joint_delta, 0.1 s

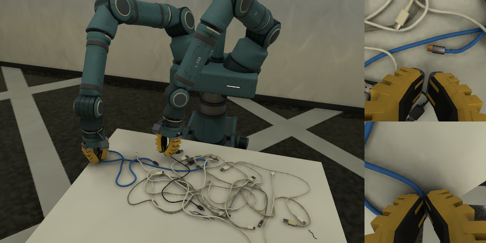R joints 18 62 1 76 -32 40 -53, 623 -320 16, 0 0 -100, 86 -50 0, 0. L joints -30 68 -9 94 -39 15 35, 559 -95 43, 23 -12 -97, -46 -89 0, 6. Torso joints 110. Camera 1243 102 611, -83 -18 -53, -23 97 3

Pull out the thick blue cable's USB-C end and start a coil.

R496474471555516462576500 L500500500500500499500501
